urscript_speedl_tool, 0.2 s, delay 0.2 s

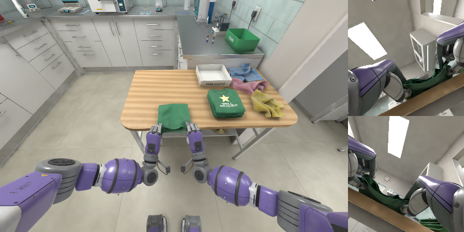R 63 484 323, -24 21 95, -2 -98 21, 2, tips 15 35 125, 16 60 125, 6 43 74, -10 40 66. L -63 484 317, 18 20 96, 1 98 -21, 0, tips 16 -36 122, 16 -56 123, 7 -44 68, -10 -40 60. Base. Head 0 52. Camera 1311, 0 78 62, 100 0 0

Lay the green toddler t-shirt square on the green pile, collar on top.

speedl(in_tool([0.000, -0.006, 0.001, 0.00, 0.00, 0.00]), a=5) # right
rq_move(254) # right
set_thumb([0.005, 0.058, -0.020]) # right
set_index([0.008, -0.057, -0.021]) # right
set_middle([0.002, -0.001, -0.009]) # right
set_ring([0.000, 0.000, -0.008]) # right
speedl(in_tool([0.000, 0.005, 0.001, 0.00, 0.00, 0.00]), a=5) # left
rq_move(255) # left
set_thumb([0.001, -0.005, -0.001]) # left
set_index([0.000, 0.006, -0.003]) # left
set_middle([0.000, 0.000, -0.009]) # left
set_ring([0.000, -0.003, -0.005]) # left
set_base([0.000, 0.000, 0.00])
set_head([0.00, 0.00])
